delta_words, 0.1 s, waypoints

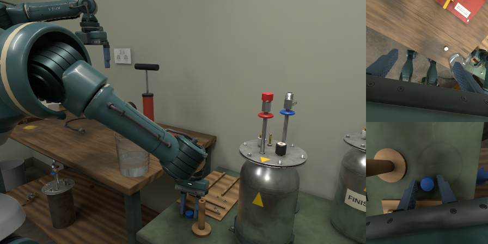R 21 551 723, -10 96 -26, -91 1 41, 40. L -347 56 962, 0 100 0, 95 0 -32, 110. Base. Camera 1231, 0 29 96, 100 0 0

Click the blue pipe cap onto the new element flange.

R near 1 tipaway 0 close 40 L down 1 B500500500
